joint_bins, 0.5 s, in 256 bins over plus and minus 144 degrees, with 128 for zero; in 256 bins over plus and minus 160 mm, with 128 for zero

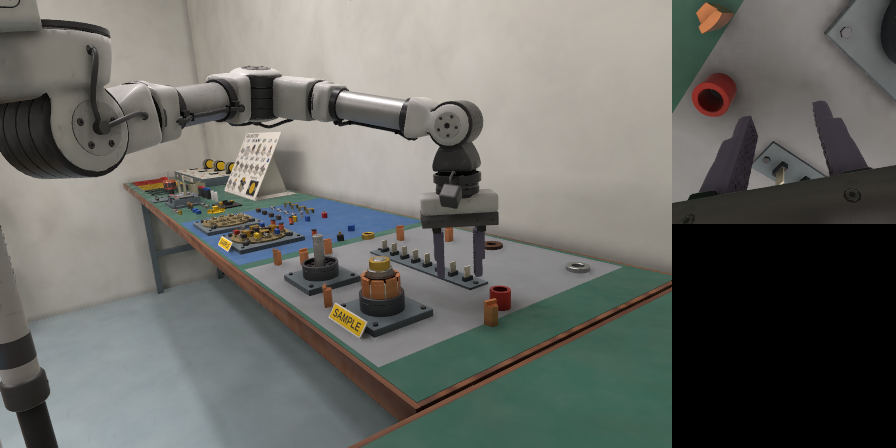R joints -37 98 102 102 85 77 63, 734 -116 57, 0 0 -100, -79 61 0, 46. Torso joints 615. Base. Camera 240 -616 305, 47 85 -23, 86 -50 -8

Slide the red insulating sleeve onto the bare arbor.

134 128 128 122 126 129 111 106 128 128 128 128
